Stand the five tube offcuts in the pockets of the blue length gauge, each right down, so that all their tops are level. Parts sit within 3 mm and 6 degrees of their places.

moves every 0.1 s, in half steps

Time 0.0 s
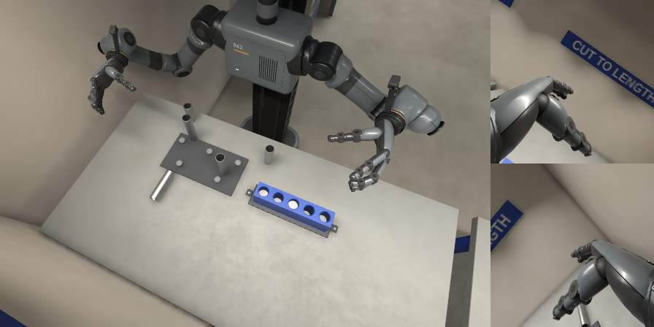C565 R400657380552514416415505448096t517487622i529606624m506607625r482607621e424723477 L554631313405520477481522596096t517513622i529394624m506393625r482393621e624699393

hold
R500496500 L500496500
R500486500e500486500 L500486500e500486500
R500472500e503472501 L500472500e498472501
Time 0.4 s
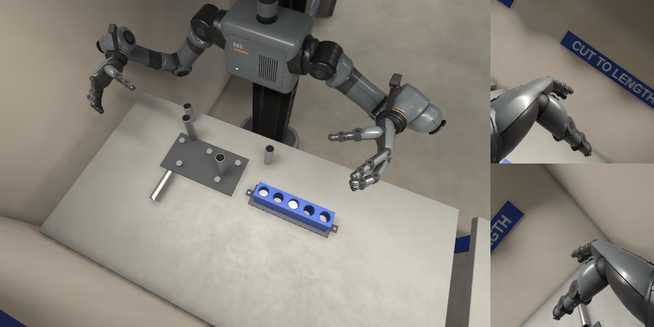C565 R400655379552514416415505448096t517487622i529606624m506607625r482607621e424722477 L554629313405520477481522596096t517513622i529394624m506393625r482393621e624698393

R501460502e503460501 L501460502e498460501
R501452502e496454500 L501452502e501454497
R500446500e489452496 L500446500e504448494
R499450498e492454497 L499450498e503452496
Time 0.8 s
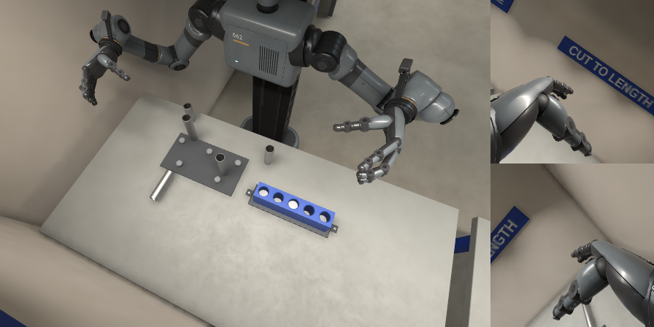C565 R400644380552514416415505448096t517487622i529606624m506607625r482607621e423712477 L554618313405520477481522596096t517513622i529394624m506393625r482393621e624688393

R500458500e500458500 L500458500e500458500
R500460500e503460501 L500460500e498460501
R500460500e503460501 L500460500e500460500
R500460500e500460500 L500460500e500460500
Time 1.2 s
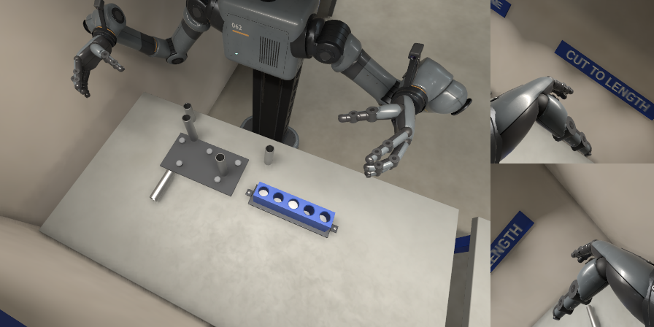C565 R400635379552514416415505448096t517487622i529606624m506607625r482607621e423703477 L554609313405520477481522596096t517513622i529394624m506393625r482393621e624679392

R498462501e500462500 L500462500e501462502
R498462501e500462500 L500462500e501462502
R500460500e500462500 L500460500e500462500
R500460500e500460500 L501460502e500462500
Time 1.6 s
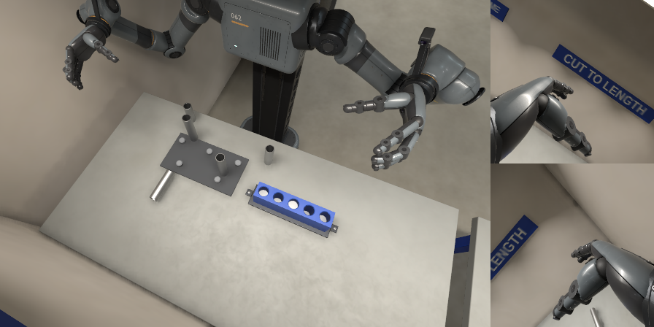C565 R400627379552514416415505448096t517487622i529606624m506607625r482607621e423694477 L554601313405520477481522596096t517513622i529394624m506393625r482393621e625670393

R500460500e503460501 L500460500e498462501
R500468500e508462503 L500468500e498464505
R501478502e511472504 L500478500e497474508
hold
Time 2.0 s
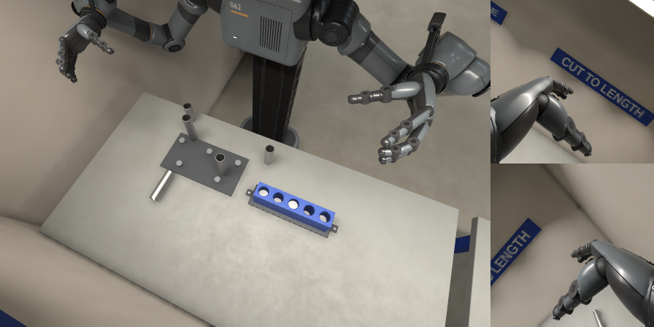C565 R400621380552514416415505448096t517487622i529606624m506607625r482607621e424687477 L554595313405520476481522596096t517513622i529394624m506393625r482393621e624663393

R500498500
hold
hold
hold
hold
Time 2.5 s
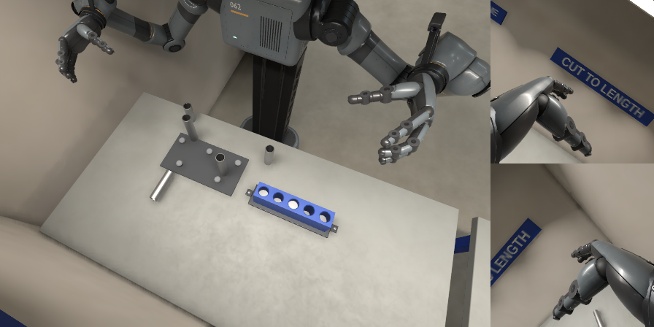C565 R400621379552514416415505448096t517487622i529606624m506607625r482607621e424686477 L554595313405520477481522596096t517513622i529394624m506393625r482393621e624663394

Lr500502501
Lr502525501
Lr505554485
Lr505560459
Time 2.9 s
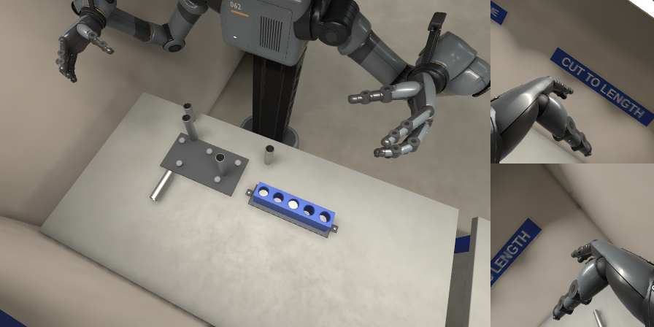C565 R400621380552514416415505448096t517487622i529606624m506607625r482607621e424686477 L554595313405520477481522596096t517513622i529394624m506393625r484420621e624663393

Lr502540447
hold
hold
Lr500500495
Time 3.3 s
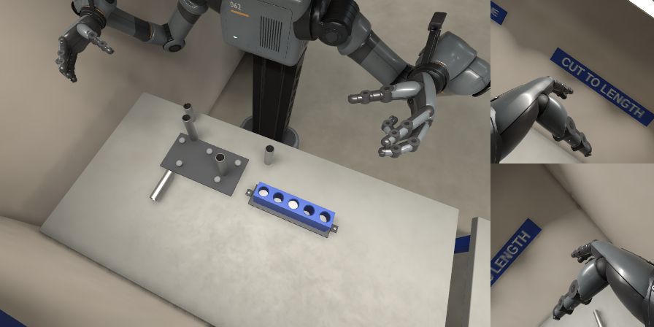C565 R400621380552514416415505448096t517487622i529606624m506607625r482607621e424686477 L554595313405520476481522596096t517513622i529394624m506393625r487460569e624663393

B498500500
B489500500
B474500500
B460500500
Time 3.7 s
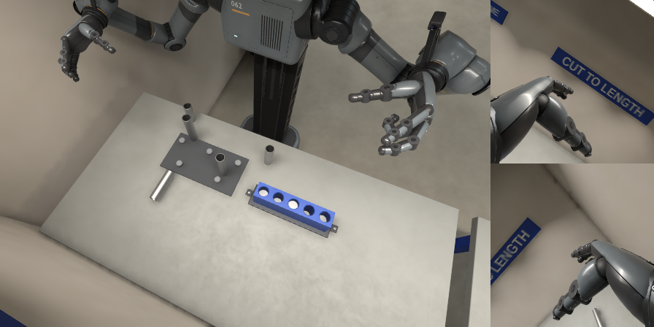C565 R401622382552514416415506448096t517487622i529606623m506607625r482607621e426686482 L555596315405520477481521596096t517513622i529394623m506393625r487460567e626663398

B452500500
B453500500
B462500500
B477500500
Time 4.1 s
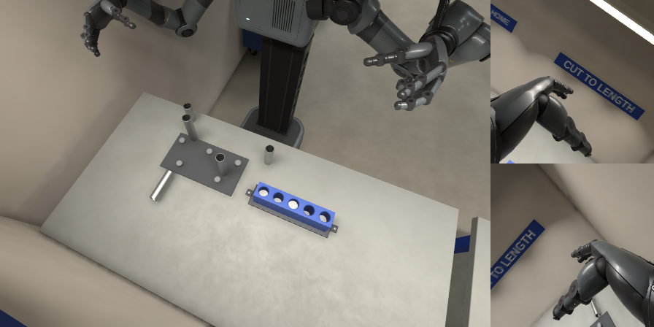C565 R412620403552513416415504448096t517487622i529606623m506607625r482607621e435686499 L566594337405519476481522596096t517513622i529394623m506393625r487460567e635663415

hold
hold
hold
hold
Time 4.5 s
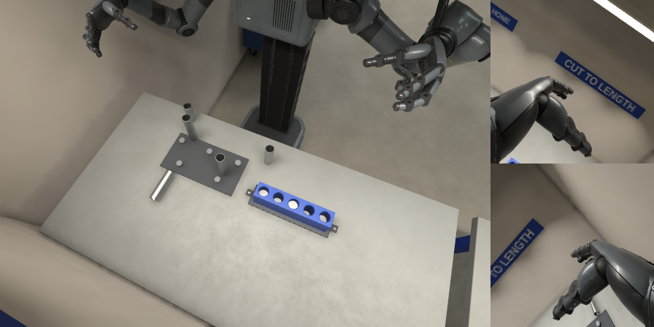C565 R411622402552514416415505448096t517487622i529606623m506607625r482607621e436686500 L565595335405520477481521596096t517513622i529394623m506393625r487460567e636663417

hold
hold
hold
hold
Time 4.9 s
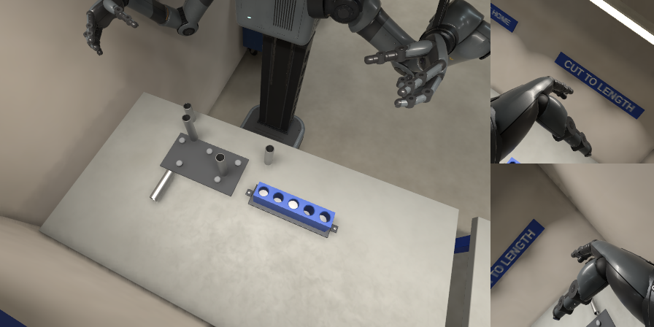C565 R412621403552514416415505448096t517487622i529606623m506607625r482607621e436686501 L566595337405520476481522596096t517513622i529394623m506393625r487460567e636663417

hold
hold
hold
L499496503502502504500
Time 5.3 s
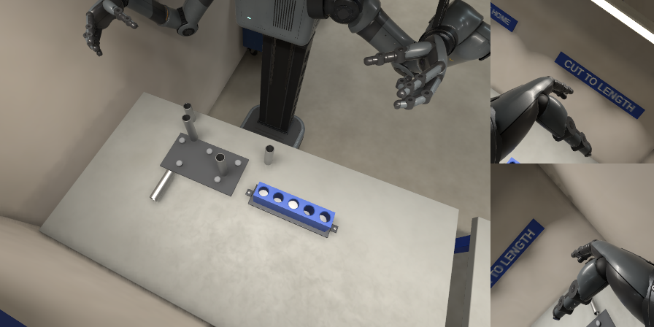C565 R411621403552514416415505448096t517487622i529606623m506607625r482607621e436686500 L566595336405520477481522596096t517513622i529394623m506393625r487460567e636663417

L492490502503504512500
L488484503508506521500e498500496
L486476507512510530500e501498497
L483468511516514537500e500498496
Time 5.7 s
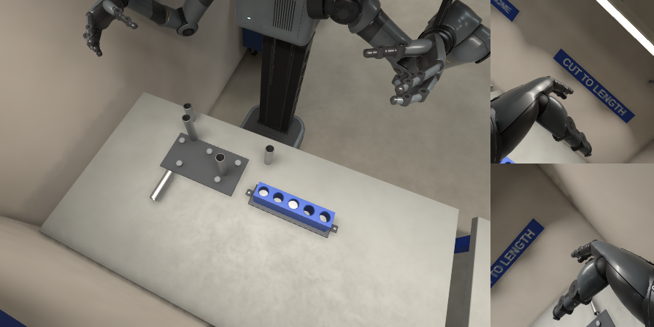C565 R411621403552514416415505448096t517487622i529606623m506607625r482607621e436686500 L563591337402507482483513598096t517513622i529394623m506393625r487460567e636663416

L483462511520518546500e495500489
L485458510526522554500e492502488
L487454506532526560500e492502488
L493448504537528567500e493500486
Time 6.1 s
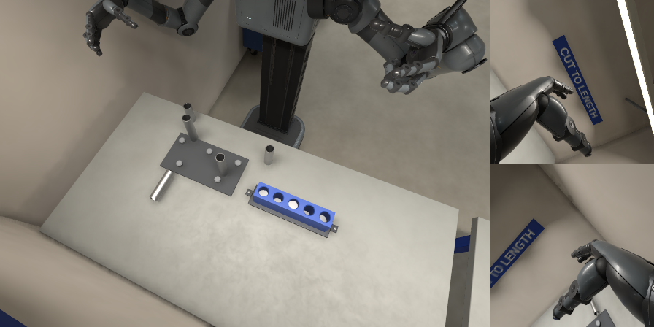C565 R411621403552514416415505448096t517487622i529606623m506607625r482607621e436686500 L560581340404471496499490599096t517513622i529394623m506393625r487460567e634663414

L500446500544532572500e492502484
L507448492552538579500e490502485
L514454482558542583500e490502485
L520464468564544587500e489502483
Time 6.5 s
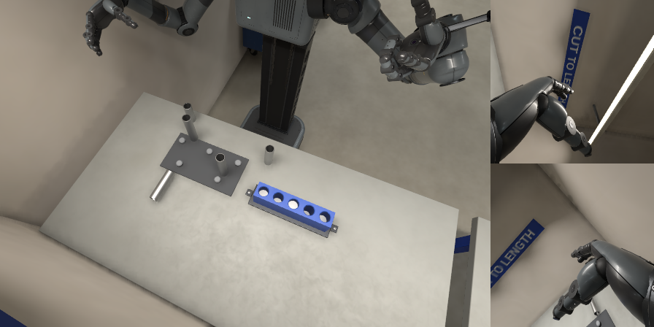C565 R411621403552514416415505448096t517487622i529606623m506607625r482607621e436686501 L562568338435424497539464585096t517513622i529394623m506393625r487460567e633663410

L525474455570548588500e489502481
L527488442575552590500e489500481
L527504431580552592500e489500483
L520524423583554593500e489498483
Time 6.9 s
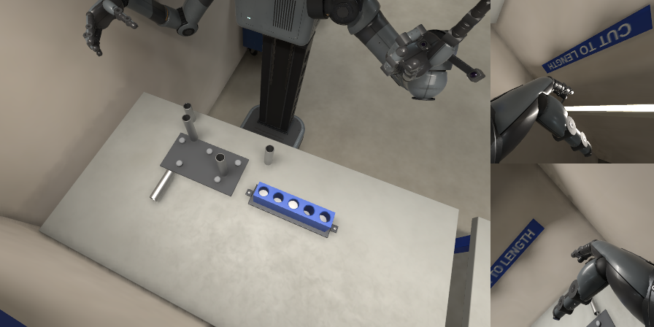C565 R411621403552514416415505448096t517487622i529606623m506607625r482607621e436686500 L570564325487409462587471540096t517513622i529394623m506393625r487460567e630663406

L513542416584554595500
L502562412587552596500
L491578413589550597500
L480592418589546597500e491494482
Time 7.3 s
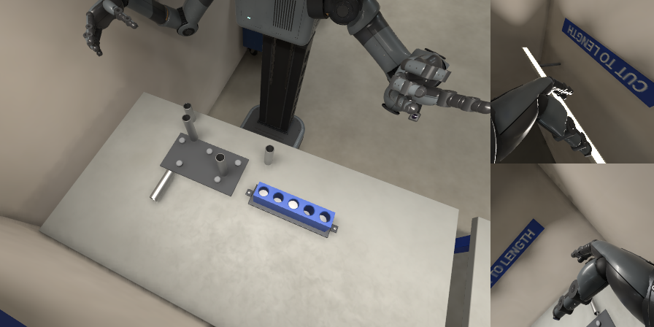C565 R411621403552514416415505448096t517487622i529606623m506607625r482607621e436686501 L572579304515454412596529501096t517513622i529394623m506393625r487460567e627663402

L470604425590540594500e494492483
L464612435588534590500e492494484
L455618449588526589500e490496485
L452620461586518585500e493494486
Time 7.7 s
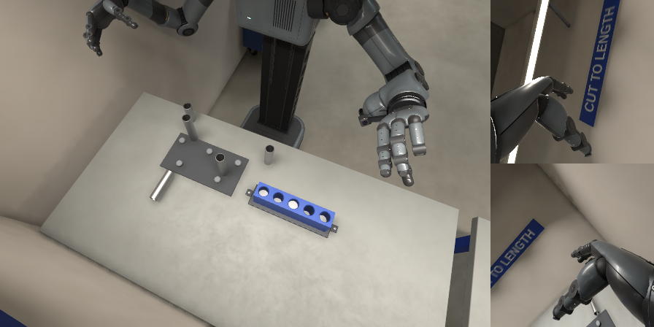C565 R411621403552514416415505448096t517487622i529606623m506607625r482607621e436686500 L563606289497526403556580520096t517513622i529394623m506393625r487460567e625662398

L449618474584512577500e494492487
L451616486582506572500e494492487
L454610496576500565500e494494487
L457606503573494558500e492496488
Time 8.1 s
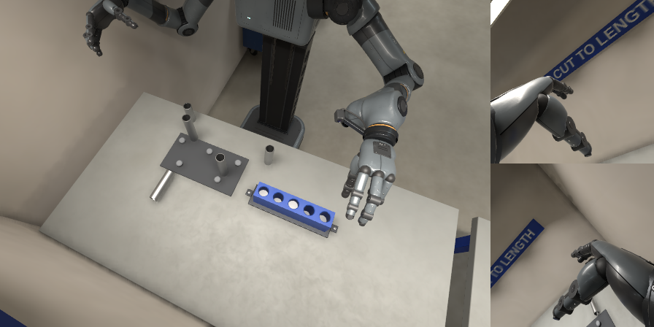C565 R411621403552514416415505448096t517487622i529606623m506607625r482607621e436687500 L552633287467567434514573567096t517513622i529394623m506393625r487460567e623661395

L460598509569490551500e492494488
L464588513563488543500e495492489
L470578517557486535500e495494489
L474568519549486527500e496494491
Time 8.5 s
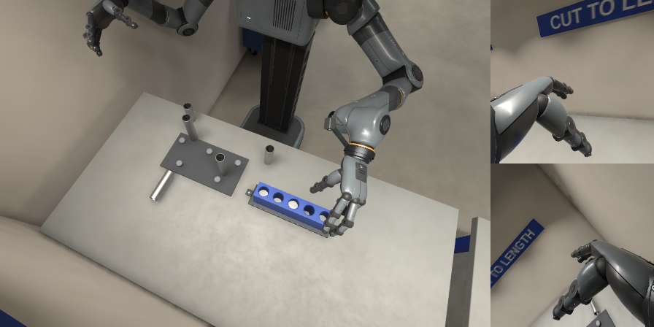C565 R411621403552514416415505448096t517487622i529606623m506607625r482607621e436686501 L543653291447577465487533593096t517513622i529394623m506393625r487460567e622660393

L478558519542486522500e496496493
L486546516535488516500e496496493
L488536512528490511500e497496495
L492524511519494506500e498496496
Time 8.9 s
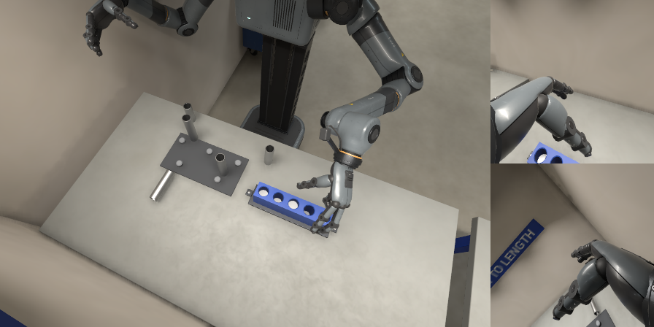C565 R411621403552514416415505448096t517487622i529606623m506607625r482607621e436686500 L539664295439577480475505597096t517513622i529394623m506393625r487460567e621660392

L496514506511496504500e499498498
hold
hold
hold
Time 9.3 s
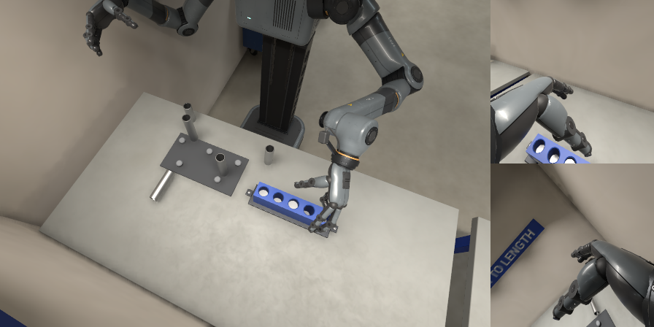C565 R411621403552514416415505448096t517487622i529606623m506607625r482607621e436686500 L539666296438577483473500596096t517513622i529394623m506393625r487460567e621660392

L495506527500494500500t500498501i500502501m500502500
L490516556500488500500t500493502i499507501m500508500
L485522579500482500500t500489502i499511501m500512500
L484524590502480499500t500490501i499512500m500512500
